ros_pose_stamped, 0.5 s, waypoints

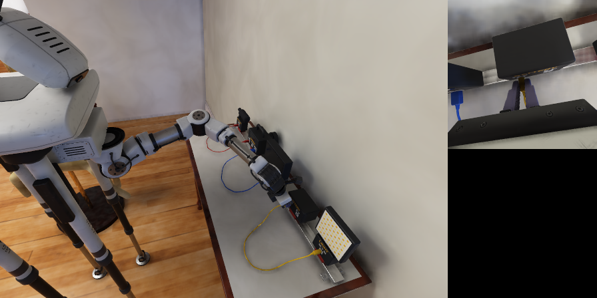R 882 -218 75, 50 1 -87, 0 -100 -1, 12. Base. Camera 459 -693 805, 23 75 -62, 96 -28 2
pose: {position: {x: 0.8818, y: -0.2178, z: 0.0751}, orientation: {x: -0.966, y: 0.000, z: -0.257, w: 0.006}}
gripper: {position: 0.0117}
base: {forward: 0.0000, left: 0.0000, turn_left: 0.000}

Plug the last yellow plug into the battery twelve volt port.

pose: {position: {x: 0.8785, y: -0.2178, z: 0.0748}, orientation: {x: -0.964, y: 0.002, z: -0.264, w: 0.004}}
gripper: {position: 0.0000}
base: {forward: 0.0004, left: -0.0001, turn_left: 0.000}
